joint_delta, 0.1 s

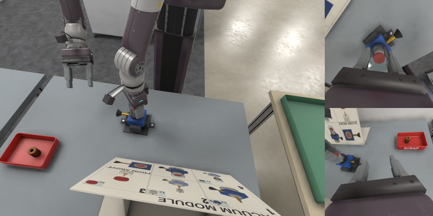R joints 20 31 85 57 132 51 6, 485 -204 985, 74 35 -57, 42 -91 0, 61. L joints -22 64 27 60 1 29 161, 488 11 932, 0 -1 -100, -65 -76 1, 48. Torso joints 918. Base. Camera 806 182 1449, -56 -13 -82, -30 95 6

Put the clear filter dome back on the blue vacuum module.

R500501500500500500500500 L499505500497498496502490 B500500500
